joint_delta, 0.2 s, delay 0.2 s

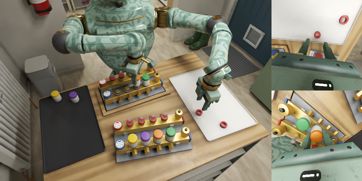R joints 123 4 -92 89 -106 109 -17, 460 47 124, -1 0 -100, 91 -41 0, 37. L joints 122 43 -108 72 140 -108 -23, 614 327 89, 0 -1 -100, 100 10 0, 46. Torso joints 217. Base. Camera 1056 15 767, -63 3 -78, 10 99 -4

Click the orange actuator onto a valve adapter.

R500500499500500500500490 L493500502496489507493500 B500500500
